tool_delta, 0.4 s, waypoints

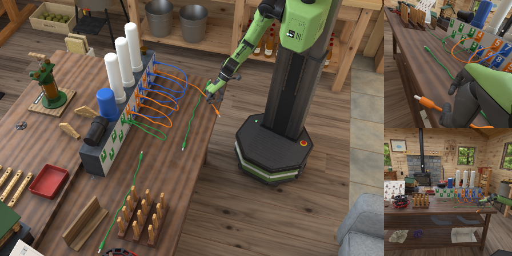R 123 1503 1442, 1 96 -29, -91 -11 -41, 9, tips 17 29 106, 18 64 107, 7 43 74, -10 40 66. Base. Camera 2345, 0 76 65, 100 0 0

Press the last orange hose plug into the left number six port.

R511499523504504506501t500500500i500500500m500500500r500500500 B500500500
